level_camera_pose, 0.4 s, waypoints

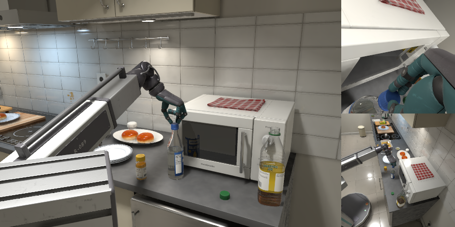R 8 317 1036, 3 100 1, 100 -3 4, 12, tips 13 35 120, 23 60 122, 7 64 120, -8 30 72, -17 30 63. Camera 565, -1 27 96, 100 2 0
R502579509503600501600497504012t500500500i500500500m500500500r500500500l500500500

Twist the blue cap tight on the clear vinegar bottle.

R501583509500600500598500482000t503508497i499496499m499497501r500498494l501500496
